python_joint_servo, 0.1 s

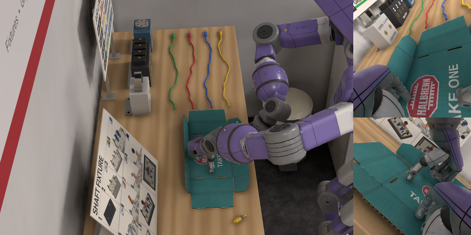R joints 100 8 -108 109 27 -77 97, 420 117 0, 9 4 -100, 94 33 9, 32, tips 16 14 108, 16 79 108, 6 44 74, -10 40 66. L joints -56 135 49 94 99 -19 -4, 546 163 16, 1 0 -100, -69 73 -1, 51, tips 14 -1 124, 13 -90 125, 6 -44 73, -10 -40 65. Torso joints 457. Base. Camera 334 1500 1498, 16 -71 -68, -99 -16 -6
right.servo_j([1.747, 0.148, -1.894, 1.909, 0.471, -1.340, 1.698])
right.gripper.move(0.032)
right.move_thumb(0.016, 0.014, 0.108)
right.move_index(0.016, 0.079, 0.108)
right.move_middle(0.006, 0.044, 0.074)
right.move_ring(-0.010, 0.040, 0.066)
left.servo_j([-0.985, 2.360, 0.852, 1.639, 1.725, -0.329, -0.075])
left.gripper.move(0.051)
left.move_thumb(0.014, -0.001, 0.124)
left.move_index(0.013, -0.090, 0.125)
left.move_middle(0.006, -0.044, 0.073)
left.move_ring(-0.010, -0.040, 0.065)
torso.move(0.457)
base.move(0.000, 0.000, 0.000)

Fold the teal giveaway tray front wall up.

right.servo_j([1.752, 0.145, -1.896, 1.873, 0.483, -1.309, 1.683])
right.move_thumb(0.016, 0.015, 0.108)
right.move_index(0.015, 0.079, 0.109)
right.move_middle(0.006, 0.043, 0.074)
left.servo_j([-1.030, 2.358, 0.853, 1.624, 1.731, -0.305, -0.107])
left.gripper.move(0.049)
left.move_thumb(0.015, -0.003, 0.125)
left.move_index(0.015, -0.089, 0.126)
left.move_middle(0.007, -0.044, 0.073)
torso.move(0.456)
